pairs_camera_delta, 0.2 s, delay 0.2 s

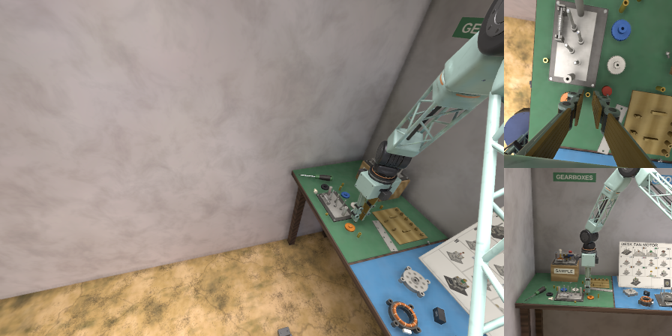R 483 214 890, 0 77 64, 97 -15 19, 21. Camera 1598, 0 -77 -63

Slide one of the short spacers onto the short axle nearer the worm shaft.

position x=+0 y=+8 z=+6 rotation rx=-0.4 ry=+0.0 rz=-0.1 grip=+1
